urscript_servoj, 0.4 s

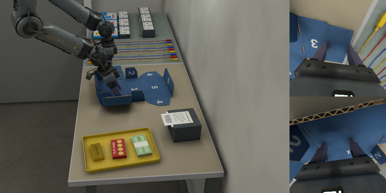R joints -18 -6 -27 70 24 -31 1, 285 -56 19, 38 2 -92, -6 100 0, 70. L joints -19 4 -8 79 -9 -58 20, 249 196 15, 0 -7 -100, -7 100 -7, 64. Torso joints 701. Base. Camera 253 -1439 913, 9 83 -56, 99 -11 0
servoj([-0.3182, -0.1102, -0.4727, 1.2187, 0.4262, -0.5467, 0.0206]) # right
rq_move(66) # right
servoj([-0.3335, 0.0652, -0.1424, 1.3735, -0.1555, -1.0154, 0.3556]) # left
rq_move(82) # left
set_torso([0.701])
set_base([0.000, 0.000, 0.0000])

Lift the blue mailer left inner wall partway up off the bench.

servoj([-0.3125, -0.1132, -0.4675, 1.1887, 0.4165, -0.5368, 0.0304]) # right
rq_move(65) # right
servoj([-0.3695, 0.0521, -0.1510, 1.4668, -0.1650, -1.0695, 0.3626]) # left
rq_move(86) # left
set_torso([0.700])
set_base([0.000, 0.000, -0.0003])
